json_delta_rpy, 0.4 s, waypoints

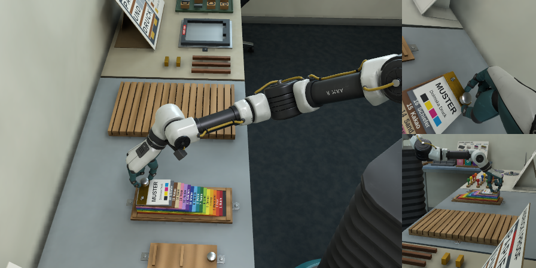R 456 -600 885, 0 0 -100, 98 -17 0, 15, tips 11 27 124, 20 68 125, 7 45 70, -10 42 62, -21 41 56. Base. Camera 747 57 1853, -41 -54 -74, -79 61 0

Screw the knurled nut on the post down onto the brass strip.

{"arm": {"position": {"x": 0.0, "y": -0.2, "z": -0.1}, "grip": 0.00, "thumb": {"thumb_x": -5.6, "thumb_y": 13.4, "thumb_z": -0.8}, "index": {"index_x": 6.3, "index_y": -13.3, "index_z": -1.9}, "middle": {"middle_x": 0.0, "middle_y": -0.1, "middle_z": 0.0}, "ring": {"ring_x": -0.1, "ring_y": 0.0, "ring_z": -0.9}, "little": {"little_x": 0.3, "little_y": 0.0, "little_z": 0.2}}, "base": {"forward": -0.1, "left": -0.1, "turn_left": 0.0}}
